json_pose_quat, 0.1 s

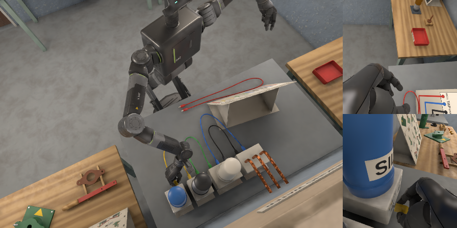R 501 -469 880, 48 -12 -87, -32 -95 -4, 0, tips 7 41 121, 15 62 126, 7 45 62, -10 43 55, -22 42 51. L 286 430 1205, 54 -46 -71, -13 -88 46, 16, tips 15 -25 124, 16 -69 126, 7 -43 74, -10 -40 66, -21 -39 59. Base. Camera 630 -528 2089, -34 24 -91, 67 74 -6
{"right": {"position": [0.501, -0.469, 0.880], "rotation": [0.021, 0.954, -0.160, 0.254], "gripper": 0.000, "thumb": [0.007, 0.041, 0.121], "index": [0.015, 0.062, 0.126], "middle": [0.007, 0.045, 0.062], "ring": [-0.010, 0.043, 0.055], "little": [-0.022, 0.042, 0.051]}, "left": {"position": [0.286, 0.430, 1.205], "rotation": [0.249, 0.925, 0.006, 0.288], "gripper": 0.016, "thumb": [0.015, -0.025, 0.124], "index": [0.016, -0.069, 0.126], "middle": [0.007, -0.043, 0.074], "ring": [-0.010, -0.040, 0.066], "little": [-0.021, -0.039, 0.059]}, "base": [0.000, 0.000, 0.000]}

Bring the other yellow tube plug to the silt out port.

{"right": {"position": [0.502, -0.472, 0.883], "rotation": [0.020, 0.953, -0.154, 0.261], "thumb": [0.019, 0.072, 0.103], "index": [0.025, 0.016, 0.099], "middle": [0.007, 0.045, 0.063], "ring": [-0.010, 0.044, 0.055], "little": [-0.021, 0.042, 0.051]}, "left": {"position": [0.288, 0.430, 1.204], "rotation": [0.248, 0.925, 0.006, 0.288], "index": [0.016, -0.070, 0.126]}}
